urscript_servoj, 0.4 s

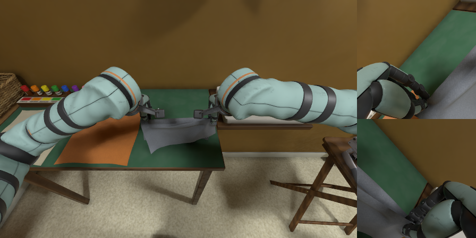R joints 88 57 -59 124 92 -114 120, 515 -104 126, 0 0 -100, 100 0 0, 0, tips 12 28 104, 17 38 104, 4 43 104. L joints 73 44 -39 123 97 -139 123, 512 102 127, -1 0 -100, -100 0 1, 0, tips 13 -37 103, 21 -44 105, 2 -44 104. Torso joints 145. Base. Head 0 34. Camera 216 0 470, 65 0 -76, 0 -100 0
servoj([1.5310, 0.9872, -1.0354, 2.1667, 1.6055, -1.9937, 2.0987]) # right
rq_move(255) # right
set_thumb([0.012, 0.028, 0.104]) # right
set_index([0.017, 0.038, 0.104]) # right
set_middle([0.004, 0.043, 0.104]) # right
servoj([1.2684, 0.7727, -0.6886, 2.1526, 1.6978, -2.4201, 2.1519]) # left
rq_move(255) # left
set_thumb([0.013, -0.037, 0.103]) # left
set_index([0.021, -0.044, 0.105]) # left
set_middle([0.002, -0.044, 0.104]) # left
set_torso([0.145])
set_base([0.000, 0.000, 0.0000])
set_head([0.0015, 0.5993])

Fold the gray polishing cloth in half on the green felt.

servoj([1.4878, 0.9408, -1.0168, 2.0266, 1.5070, -1.9132, 1.9514]) # right
rq_move(254) # right
set_thumb([0.015, 0.046, 0.097]) # right
set_index([0.016, 0.025, 0.098]) # right
set_middle([0.004, 0.040, 0.102]) # right
servoj([1.2275, 0.6993, -0.6371, 2.0073, 1.5321, -2.3251, 1.9404]) # left
set_thumb([0.015, -0.051, 0.097]) # left
set_index([0.017, -0.033, 0.099]) # left
set_middle([0.003, -0.038, 0.101]) # left
set_base([0.000, 0.000, 0.0001])
